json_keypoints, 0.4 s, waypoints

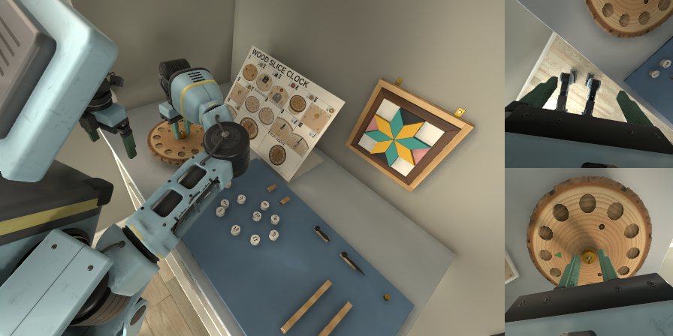R 588 -64 70, 0 0 -100, -97 26 0, 34. L 370 -17 161, 0 0 -100, 0 -100 0, 110. Base. Camera 62 -487 624, 66 20 -73, 41 -91 12
{"right": {"points": [588.6, -64.4, 189.8, 614.3, -70.8, 69.7, 562.4, -57.0, 69.9]}, "left": {"points": [370.2, -17.5, 281.4, 370.3, -82.5, 161.4, 370.2, 47.5, 161.4]}, "base": [0.0, 0.0, 0.000]}

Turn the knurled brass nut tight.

{"right": {"points": [589.2, -64.2, 188.7, 609.6, -47.4, 68.6, 567.6, -80.8, 68.8]}, "left": {"points": [370.4, -17.4, 281.1, 370.4, -82.4, 161.1, 370.4, 47.6, 161.1]}, "base": [-0.1, -0.1, 0.000]}
